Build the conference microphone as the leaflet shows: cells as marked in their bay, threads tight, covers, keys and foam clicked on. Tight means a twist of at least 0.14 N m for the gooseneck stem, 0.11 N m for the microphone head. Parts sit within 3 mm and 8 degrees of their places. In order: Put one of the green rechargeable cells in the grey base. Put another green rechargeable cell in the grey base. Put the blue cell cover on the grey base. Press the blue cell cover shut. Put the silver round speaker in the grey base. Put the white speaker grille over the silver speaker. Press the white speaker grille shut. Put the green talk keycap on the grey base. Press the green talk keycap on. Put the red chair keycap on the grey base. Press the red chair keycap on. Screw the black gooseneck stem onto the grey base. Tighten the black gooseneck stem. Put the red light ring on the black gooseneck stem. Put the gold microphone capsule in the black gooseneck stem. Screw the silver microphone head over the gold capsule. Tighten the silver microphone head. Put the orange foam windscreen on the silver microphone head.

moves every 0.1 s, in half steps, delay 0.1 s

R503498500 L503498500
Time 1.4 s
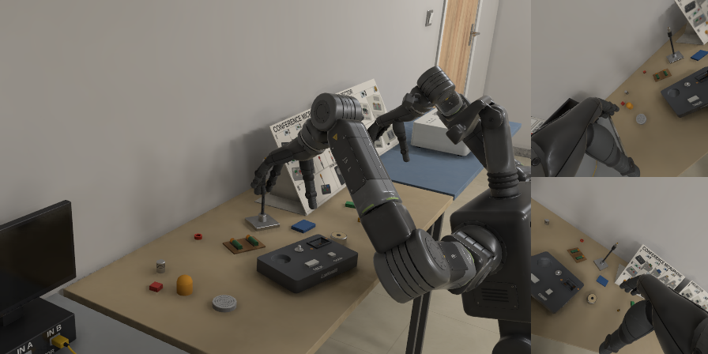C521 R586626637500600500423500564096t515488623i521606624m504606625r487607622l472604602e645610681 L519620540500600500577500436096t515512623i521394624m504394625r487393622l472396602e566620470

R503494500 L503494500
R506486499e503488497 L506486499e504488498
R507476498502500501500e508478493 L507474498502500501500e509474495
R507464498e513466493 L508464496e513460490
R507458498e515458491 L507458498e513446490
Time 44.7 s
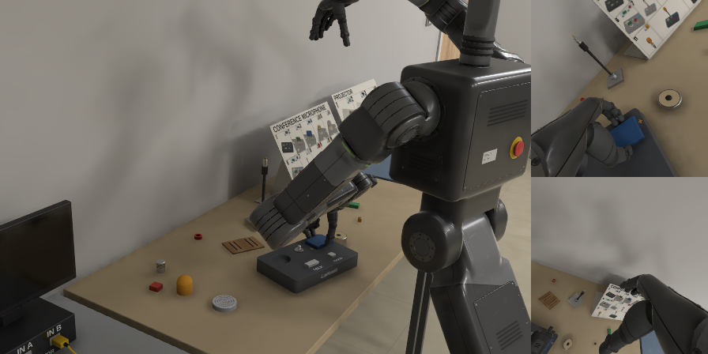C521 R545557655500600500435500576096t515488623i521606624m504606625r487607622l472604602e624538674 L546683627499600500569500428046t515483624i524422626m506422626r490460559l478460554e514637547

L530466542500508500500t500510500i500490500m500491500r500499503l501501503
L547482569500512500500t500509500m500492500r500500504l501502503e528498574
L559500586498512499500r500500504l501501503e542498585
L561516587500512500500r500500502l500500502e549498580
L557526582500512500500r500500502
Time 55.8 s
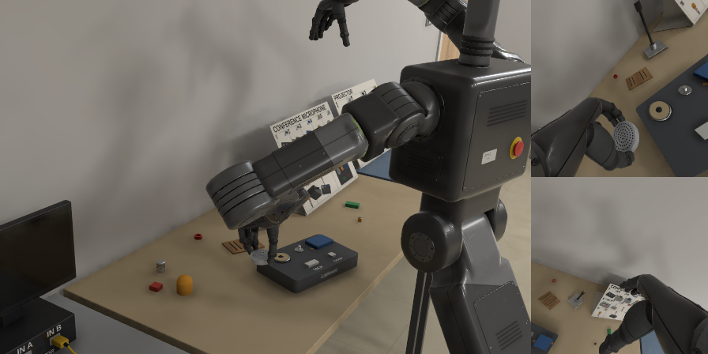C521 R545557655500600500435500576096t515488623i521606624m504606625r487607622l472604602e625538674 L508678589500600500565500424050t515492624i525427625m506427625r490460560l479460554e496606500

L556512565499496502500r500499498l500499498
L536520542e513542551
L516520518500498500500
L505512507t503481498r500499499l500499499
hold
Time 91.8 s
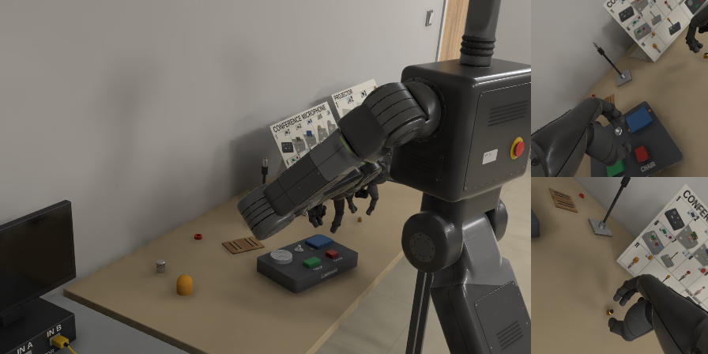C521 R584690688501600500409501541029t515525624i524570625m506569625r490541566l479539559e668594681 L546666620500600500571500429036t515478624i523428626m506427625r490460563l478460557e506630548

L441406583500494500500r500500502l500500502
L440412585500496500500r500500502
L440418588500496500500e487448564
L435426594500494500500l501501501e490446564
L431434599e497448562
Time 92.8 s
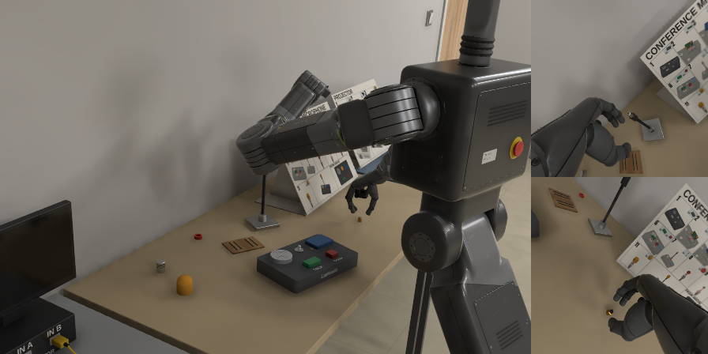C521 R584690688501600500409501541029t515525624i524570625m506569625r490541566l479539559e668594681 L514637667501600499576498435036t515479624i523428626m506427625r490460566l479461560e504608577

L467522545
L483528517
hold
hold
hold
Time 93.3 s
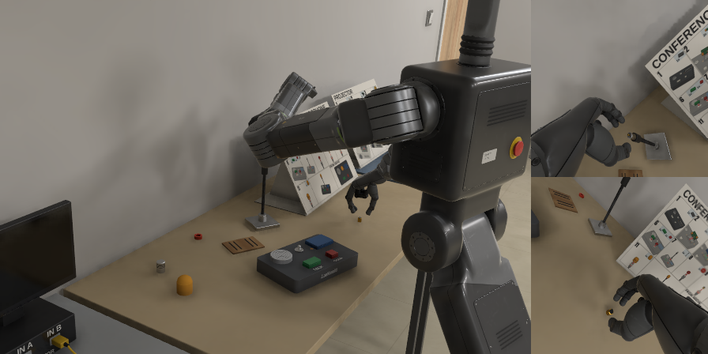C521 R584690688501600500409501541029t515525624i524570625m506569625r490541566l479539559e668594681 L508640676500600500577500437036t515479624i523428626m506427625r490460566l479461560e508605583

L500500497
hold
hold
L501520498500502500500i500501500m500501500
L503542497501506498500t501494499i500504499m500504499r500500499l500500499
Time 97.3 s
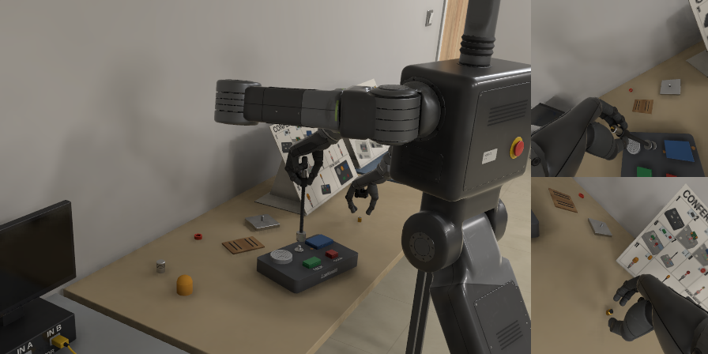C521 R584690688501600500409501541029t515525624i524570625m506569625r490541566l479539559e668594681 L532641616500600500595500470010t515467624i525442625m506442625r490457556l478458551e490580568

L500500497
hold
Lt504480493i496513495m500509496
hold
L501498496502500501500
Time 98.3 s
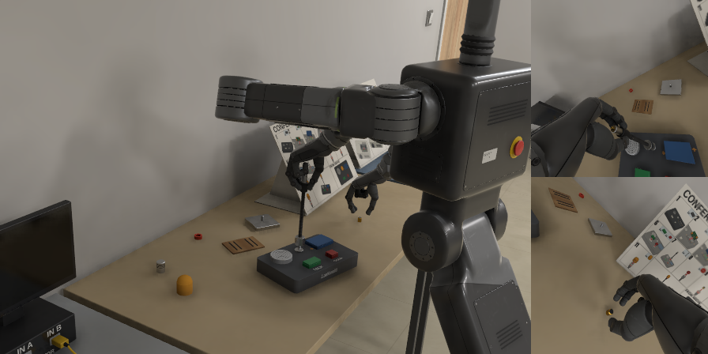C521 R584690688501600500409501541029t515525624i524570625m506569625r490541566l479539559e668594681 L532644616498600503595503470010t516467624i524441625m506443625r490457556l478458551e491579569

L500512497
L501510496
hold
L500510497
hold
hold
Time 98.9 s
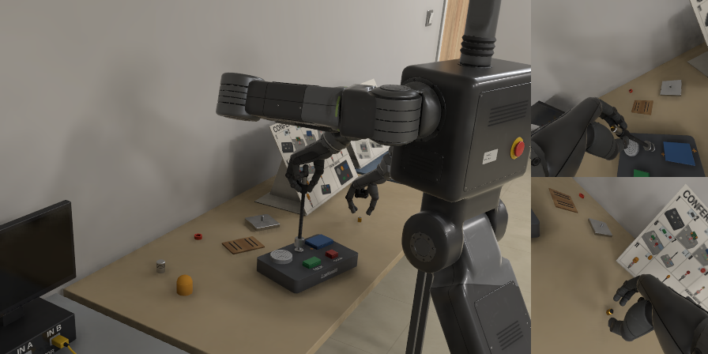C521 R584690688501600500409501541029t515525624i524570625m506569625r490541566l479539559e668594681 L532645616497600504595504470010t516467624i524441625m506443625r490457556l478458551e491578570

L497506497
L497502497
L495502496t502480493m500507497
L498502493
L501502493
L503502493
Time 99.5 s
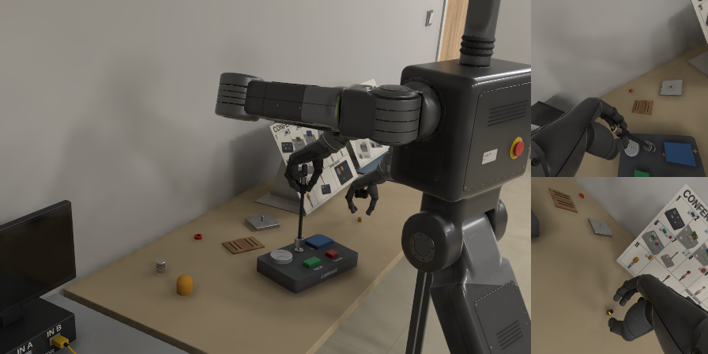C521 R584690688501600500409501541029t515525624i524570625m506569625r490541566l479539559e668594681 L532644616498600503595503470010t516467624i524441625m506442625r490457556l478458551e491578569

L507502495e501494506
Le502492507
L504502501e506484512
L502502501e505486509
L499502502e503490505
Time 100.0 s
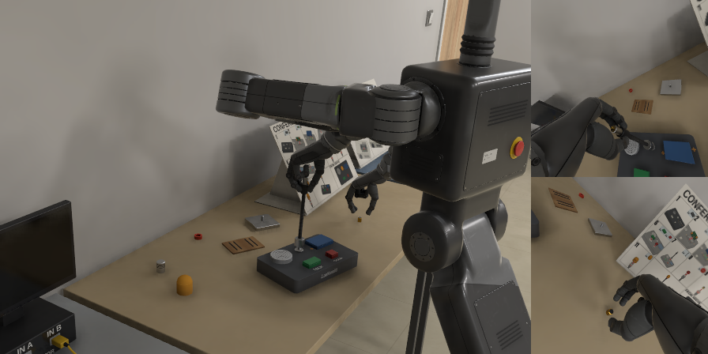C521 R584690688501600500409501541029t515525624i524570625m506569625r490541566l479539559e668594681 L533644616497600504595504470010t516467624i524441625m506442625r490457556l478458551e492575572

L496502502e502496501
L496502499e497498497
L495502496e498502496
L498502493e500504497
L501504493e498504499
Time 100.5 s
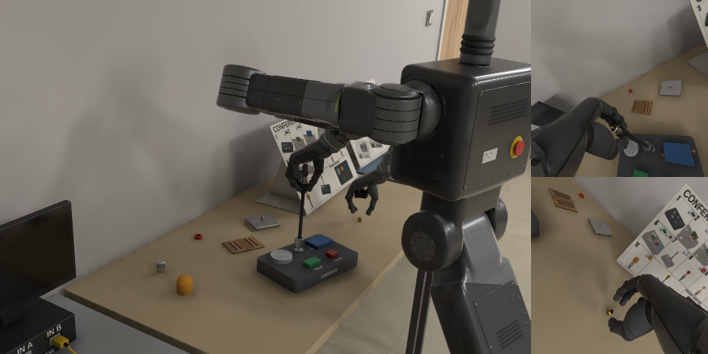C521 R584690688501600500409501541029t515525624i524570625m506569625r490541566l479539559e668594681 L532644616498600503595503470010t516467624i524441625m506442625r490457556l478458551e492574571

L501506493e502506501
L502510494e497504500
hold
hold
L498510496t501480493
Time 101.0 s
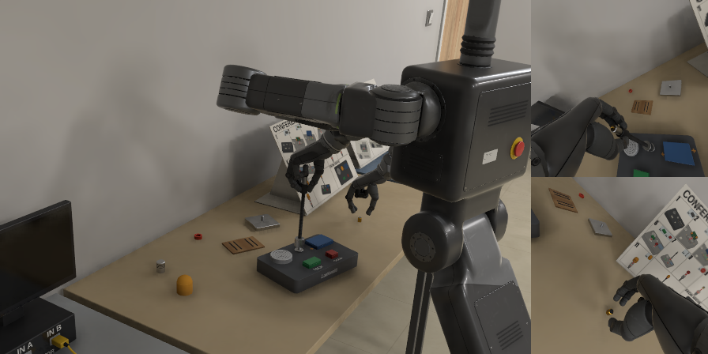C521 R584690688501600500409501541029t515525624i524570625m506569625r490541566l479539559e668594681 L533645616497600504595504470010t516467624i524441625m506442625r490457556l478458551e492574571

hold
hold
L497506497
L494502501
L493502497
L496502492
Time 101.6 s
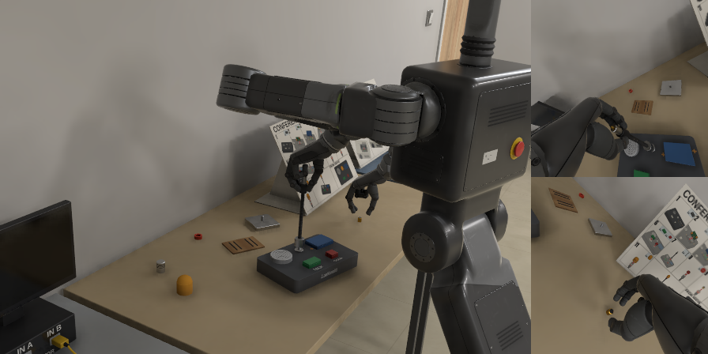C521 R584690688501600500409501541029t515525624i524570625m506569625r490541566l479539559e668594681 L532645616497600503595503470010t515467624i524441625m506442625r490457556l478458551e492574571

L502502488
L505502491
L508502493
L507502498
L506502502
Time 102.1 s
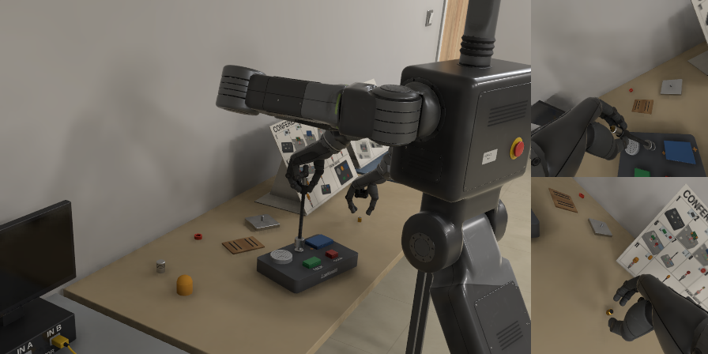C521 R584690688501600500409501541029t515525624i524570625m506569625r490541566l479539559e668594681 L533645615497600504595503470010t515467624i524441625m506442625r490457556l478458551e492574571

L502502504
L499502504
L495502503
L493502499
L493502497i497515494
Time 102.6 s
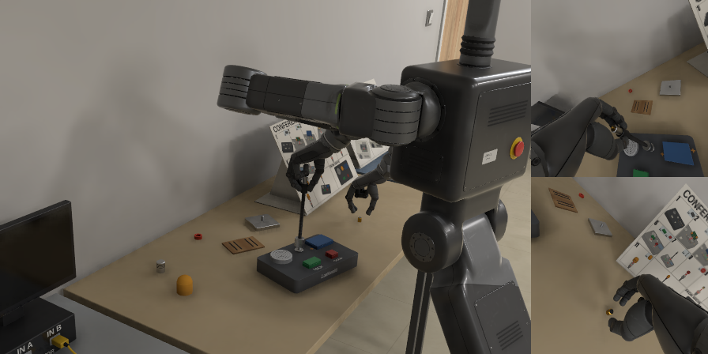C521 R584690688501600500409501541029t515525624i524570625m506569625r490541566l479539559e668594681 L532644617497600503595503470010t515467624i524441625m506442625r490457556l478458551e492575572

L498502493
L502504491
L503506493
L501510496
hold
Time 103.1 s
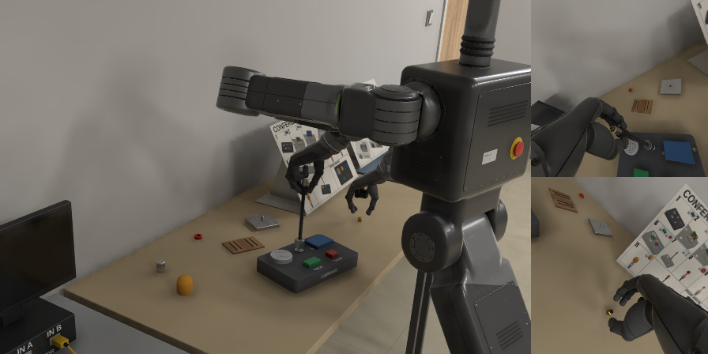C521 R584690688501600500409501541029t515525624i524570625m506569625r490541566l479539559e668594681 L532646616498600503595503470010t515467624i523441625m506442625r490457556l478458551e492575571

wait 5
L501498496
hold
hold
hold
L500498497500526500500e489484481
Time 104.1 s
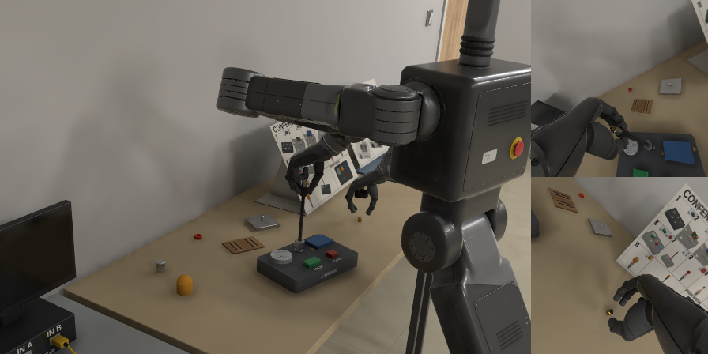C521 R584690688501600500409501541029t515525624i524570625m506569625r490541566l479539559e668594681 L532646616498600503595503470010t515467624i523442625m506442625r490457556l478458551e492576571

L498500496501554498500
L498500496501582498500e467460423
L501498493500598500500
L501498493500610500500e469452388
L499498494500612500500
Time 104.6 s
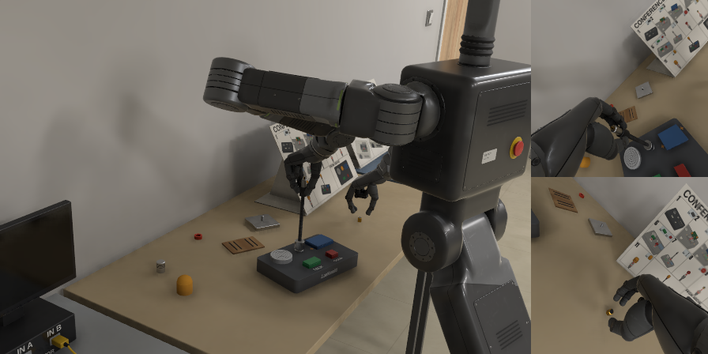C521 R584690688501600500409501541029t515525624i524570625m506569625r490541566l479539559e668594681 L532646616500600504562503422010t515467624i523441626m506442625r490457556l478458551e486569559

L499498494500612500500
L499498494501606498500e503438441
L499498494501578498500t502482493m500507497
L499498494501548498500
L499498494500530500500
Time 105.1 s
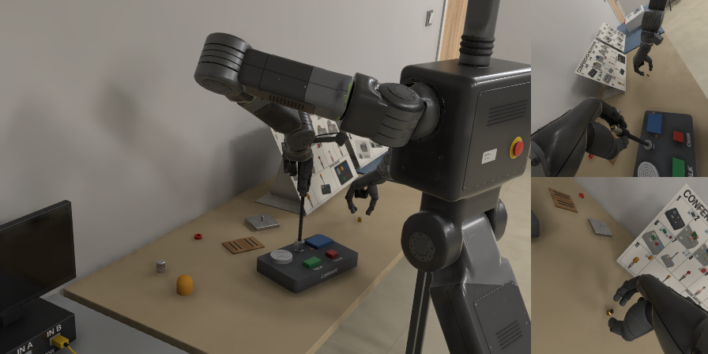C521 R584690688501600500409501541029t515525624i524570625m506569625r490541566l479539559e668594681 L532646616503600503482503402010t515466624i523441626m506442625r490457556l478458551e485554541

L499498494498526499500e508474509
L501498493498524499500
L501498493500524500500
L501498493500526500500e510478516
L501498493498526499500e505488509
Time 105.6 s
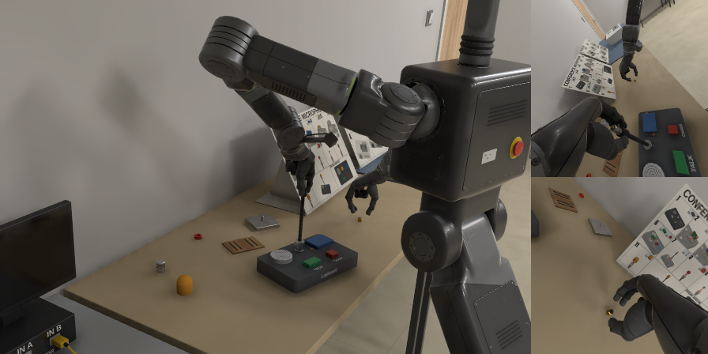C521 R584690688501600500409501541029t515525624i524570625m506569625r490541566l479539559e668594681 L532646616503600502461503408010t515466624i523441626m506441625r490457556l478458551e487548544

L499498494498524499500e502496504
L499500494500522500500e500500503
L499500494502522501500e495514496
L501498496500522500500t501483494i498517493
L502498494500522500500
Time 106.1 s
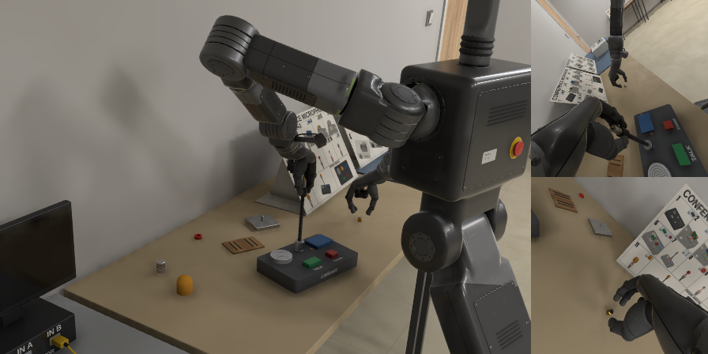C521 R584690688501600500409501541029t515525624i524570625m506569625r490541566l479539559e668594681 L532646616503600501446503416010t515466624i523441626m506441625r490457556l478458551e487548544

L501498493498522499500
L501498493498522499500e488552477
L501498496498522499500t504483494i495514494m500509496
L499498494500522500500e493542489
L499498494500522500500
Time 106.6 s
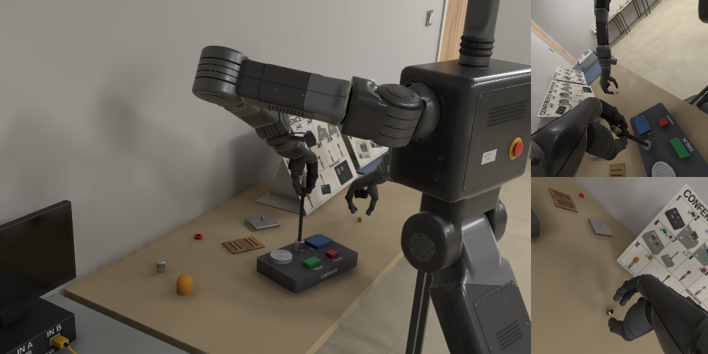C521 R584690688501600500409501541029t515525624i524570625m506569625r490541566l479539559e668594681 L532646616504600500430503429010t513466624i524442625m506441626r490457556l478458551e483563538

L499498494500522500500
L499498494500544500500t505482494
L498498496500576500500
L500498497498598499500e508540570
L500498497498608499500
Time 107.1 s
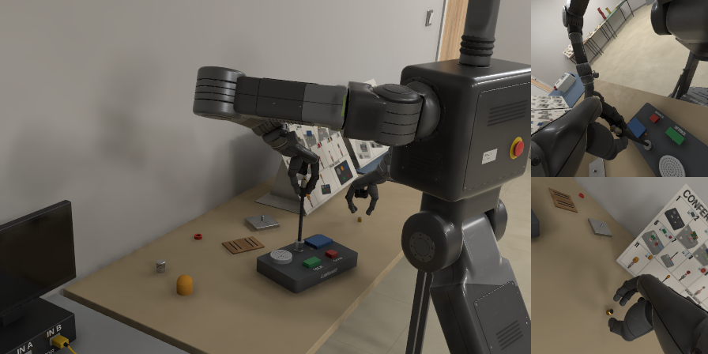C521 R584690688501600500409501541029t515525624i524570625m506569625r490541566l479539559e668594681 L532647616503600499408503462010t514467624i523441625m506441626r490457556l478458551e482570541

L501498496500610500500e522516597
L501498496500612500500
L501498496499612502500e537504601
L503498497499610502500
L503498497499608502500e544494586
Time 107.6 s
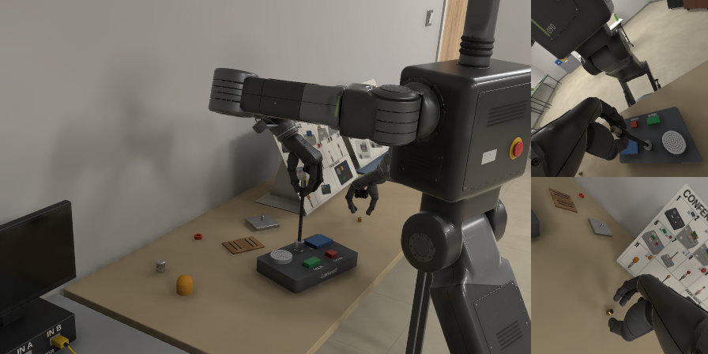C521 R584690688501600500409501541029t515525624i524570625m506569625r490541566l479539559e668594681 L532647616501600497421503562010t515467624i523442625m506442625r490457556l478458551e490574568

L501498496499610502500
L501498496499610502500e545484569
L501498496500610500500m500506498
L501498496500610500500e537482547
L501498496500610500500
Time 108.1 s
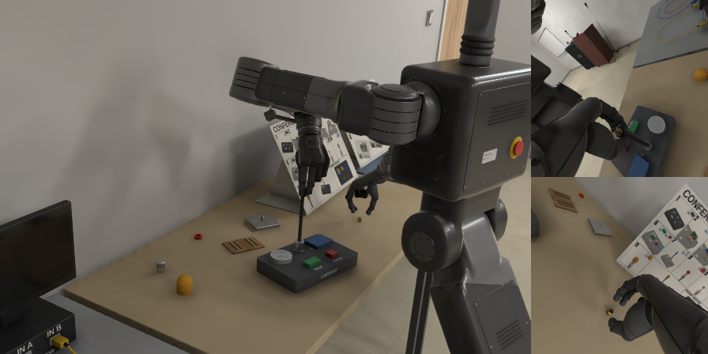C521 R584690688501600500409501541029t515525624i524570625m506569625r490541566l479539559e668594681 L532647616497600498505502600010t517468624i523442625m506443625r490457556l478458551e500571583

L501498496499600502500
L503498497499582502500t501481494i498514494e518480519
L501498498500554500500t500491498i499507498m500502499
L501498498500528500500t499500500i499500500m500499500
L500498497500510500500t500501500i499499500m500499500
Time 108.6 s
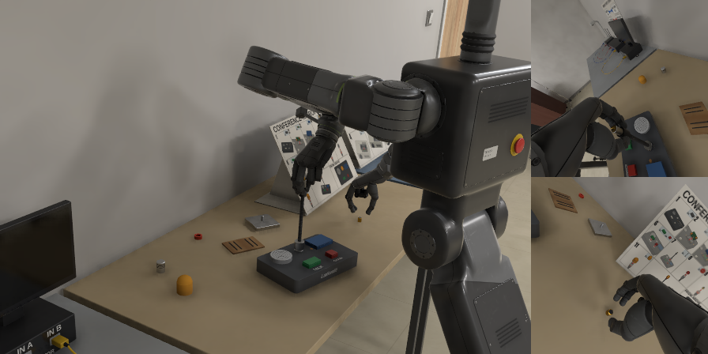C521 R584690688501600500409501541029t515525624i524570625m506569625r490541566l479539559e668593681 L532647616496600499561503579011t517468625i523441626m506443625r490457556l478458551e503567587

Lt500502500i500499500m500498500
Lt500502500i500499500m500498500
Lt500503500i500498500m500497500
Lt499506499i500492499m500490499r500500503l500500502
Lt499504500r500502506l500501504
Lt499502500i501496500m500494500r500501503l501502506
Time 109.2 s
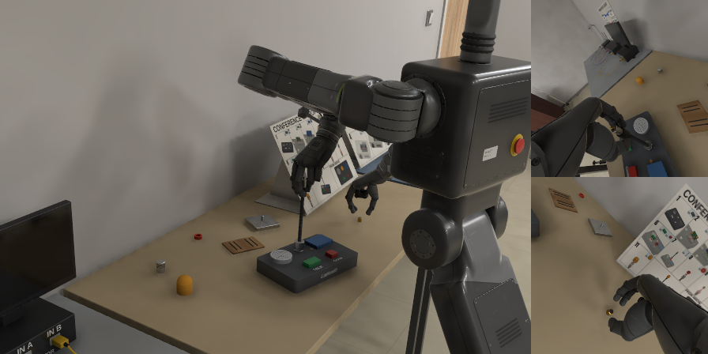C521 R584690688501600500409501541029t515525624i524570625m506569625r490541566l479539559e668593681 L532647616496600499563503578025t516474624i523434625m506434625r490457558l478458552e503567587

L500498497501492498500t499500500r500502505l501501503
L498498499502466494500l500500502
L498498499503436493500m500501500r500502503l500500502
L498498499502408494500r500500502e479518475
L498498499503388497500r500500502
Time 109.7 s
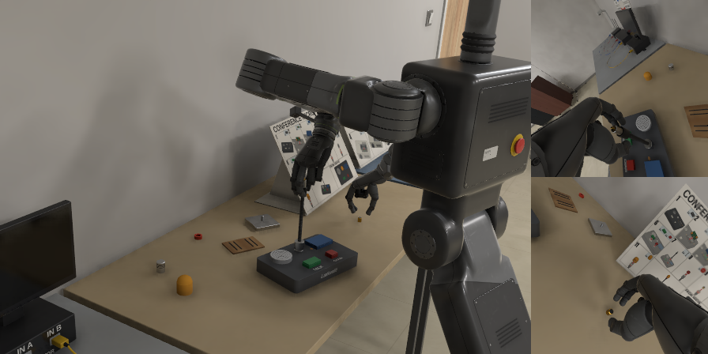C521 R584690688501600500409501541029t515525624i524570625m506569625r490541566l479539559e668593681 L532646616499600500545501590028t515475624i524432626m506431625r490460564l478460557e501569585

L498498499501380498500e470518461
L498500496500378500500l500501501
L498498496500380500500e459514433
L501498496501380498500
L500498497501380498500l501500501e456504411
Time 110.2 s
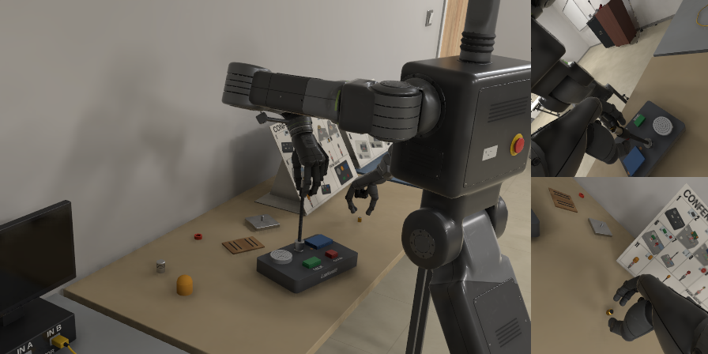C521 R584690688501600500409501541029t515525624i524570625m506569625r490541566l479539559e668593681 L532646616499600500439500579028t515475624i524432626m506432625r490460566l478461559e491574570

L498498496501380498500
L498498496502380501500e465490403
L501498496502380501500
L501496496503382500500e480476407
L503496497503388500500
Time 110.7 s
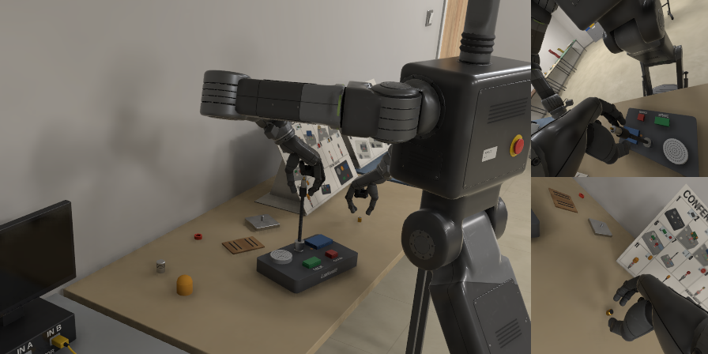C521 R584690688501600500409501541029t515525624i524570625m506569625r490541566l479539559e668593681 L532647616499600499401499486028t515475624i524432626m506432625r490460566l479461560e483572546

L503496497504414498500
L504498498503436500500e498466468
L501498498502448501500e503450493
L501498498502452501500
L501498498500452500500e510440513
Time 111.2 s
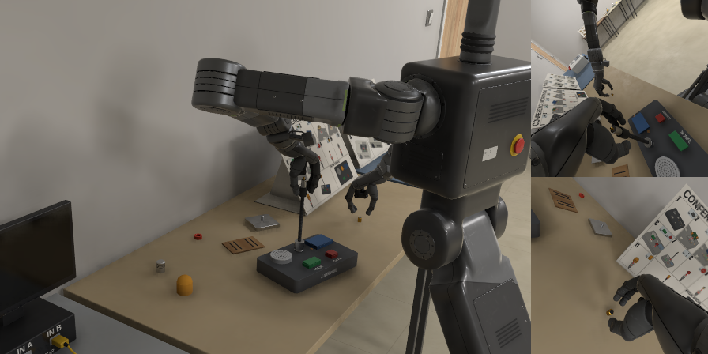C521 R584690688501600500409501541029t515525624i524570625m506569625r490541566l479539559e668593681 L532647616499600500428499431028t515475624i524432626m506432625r490460566l479461560e483564539

L504498495500454500500
L504496495500456500500
L503498497501456498500
L498500499501456498500
L498498499500456500500
